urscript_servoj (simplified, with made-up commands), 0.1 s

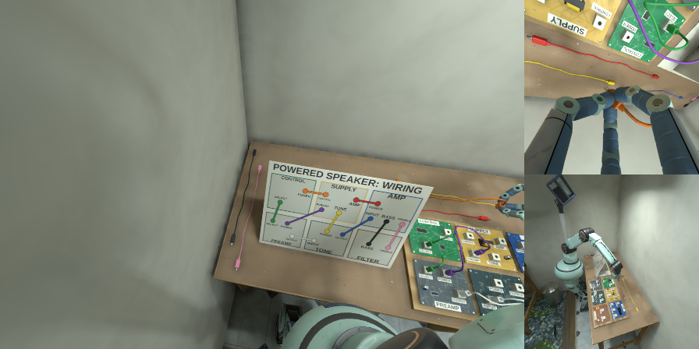R joints 52 46 76 29 68 -153, 423 -388 189, 21 36 -91, 1 93 37, 4, tips 0 -5 144, 12 5 146, -11 4 146. Torso joints 316. Base. Camera 37 223 754, 53 11 -84, 20 -98 0
servoj([0.9086, 0.7991, 1.3292, 0.4999, 1.1894, -2.6736])
rq_move(248)
set_thumb([0.000, -0.005, 0.144])
set_index([0.012, 0.005, 0.146])
set_middle([-0.011, 0.004, 0.146])
set_torso([0.316])
set_base([0.000, 0.000, 0.0000])

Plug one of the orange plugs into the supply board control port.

servoj([0.9460, 0.9589, 1.1591, 0.4784, 1.3906, -2.6652])
rq_move(250)
set_thumb([0.000, -0.003, 0.143])
set_index([-0.012, 0.000, 0.132])
set_middle([0.012, -0.001, 0.132])
